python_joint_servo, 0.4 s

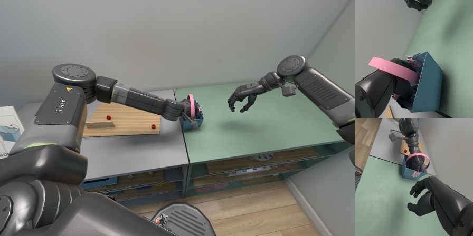R joints 88 23 -72 61 108 -80 -55, 570 -72 141, 0 0 -100, -2 100 0, 22, tips 15 28 125, 24 65 125, 6 65 125, -10 40 66, -21 39 60. L joints 101 43 -118 113 26 -53 77, 545 148 49, 32 11 -94, -89 38 -26, 23, tips 15 -28 124, 24 -66 125, 6 -66 125, -10 -42 60, -22 -40 54. Torso joints 282. Base. Head 22 44. Camera 94 31 513, 63 27 -73, 37 -93 -2
right.servo_j([1.535, 0.407, -1.263, 1.065, 1.893, -1.390, -0.960])
right.gripper.move(0.022)
right.move_thumb(0.015, 0.028, 0.125)
right.move_index(0.024, 0.065, 0.125)
right.move_middle(0.006, 0.065, 0.125)
right.move_ring(-0.010, 0.040, 0.066)
right.move_little(-0.021, 0.039, 0.060)
left.servo_j([1.768, 0.743, -2.065, 1.973, 0.452, -0.920, 1.342])
left.gripper.move(0.023)
left.move_thumb(0.015, -0.028, 0.124)
left.move_index(0.024, -0.066, 0.125)
left.move_middle(0.006, -0.066, 0.125)
left.move_ring(-0.010, -0.042, 0.060)
left.move_little(-0.022, -0.040, 0.054)
torso.move(0.282)
base.move(0.000, 0.000, 0.000)
head.move(0.378, 0.764)

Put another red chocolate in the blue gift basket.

right.move_thumb(0.015, 0.029, 0.125)
right.move_ring(-0.010, 0.040, 0.065)
right.move_little(-0.022, 0.039, 0.059)
left.servo_j([1.741, 0.749, -2.047, 1.981, 0.380, -0.950, 1.391])
left.move_ring(-0.010, -0.041, 0.064)
left.move_little(-0.021, -0.039, 0.058)
